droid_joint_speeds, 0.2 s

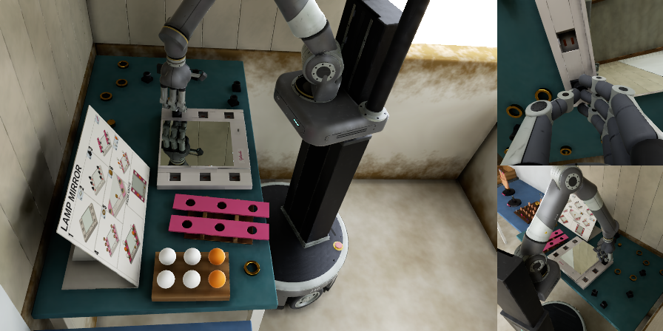R joints 26 30 -9 121 0 34 -106, 438 -253 915, 0 0 -100, 57 82 0, 0, tips 0 -11 176, 30 6 178, 0 9 178, -30 6 178. Torso joints 813. Base. Camera 796 906 1923, -35 -59 -73, -91 41 11

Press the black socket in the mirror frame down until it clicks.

[0.03, 0.10, 0.03, -0.01, 0.05, -0.10, 0.01, 1.00, 0.000, 0.030, -0.017, 0.000, -0.015, -0.009, 0.000, -0.014, -0.007, 0.000, -0.015, -0.009, -0.001, 0.000, 0.000, 0.00]
